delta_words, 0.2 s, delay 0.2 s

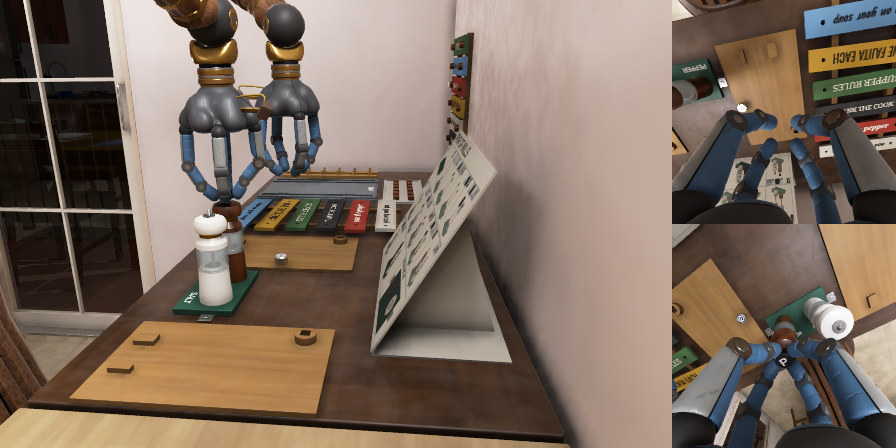R -198 209 877, 0 100 0, -99 0 -15, 19, tips 0 -19 178, 20 0 178, 0 20 178, -19 0 178. L -102 205 1076, 0 100 0, -48 0 88, 35, tips 0 27 179, 27 0 179, 0 -28 179, -27 0 179. Base. Camera 390, 0 30 95, 100 1 0

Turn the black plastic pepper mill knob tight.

R right 0 cw 47 close 15t500514492i480500488m500478488r520500488 L right 0 tipaway 0 close 1t500500500i500500500m500500500r500500500 B500500500
